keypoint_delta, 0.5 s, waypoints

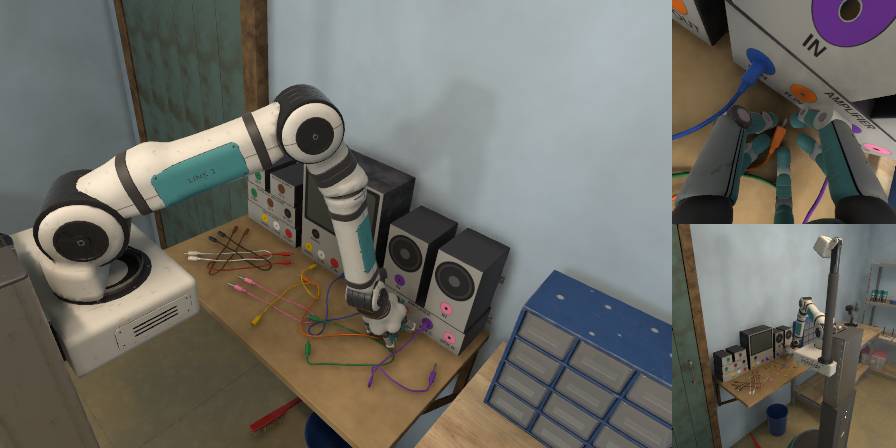R 207 827 797, 41 81 43, 52 18 -84, 36, tips 0 -26 146, 24 -8 147, 15 20 146, -16 22 145, -25 -8 146. Base. Camera 853, 4 55 83, 100 -7 0

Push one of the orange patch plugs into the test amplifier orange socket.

R490476489506500497499498509t500505500i495502500m497496500r502498501l504501501 B500500500
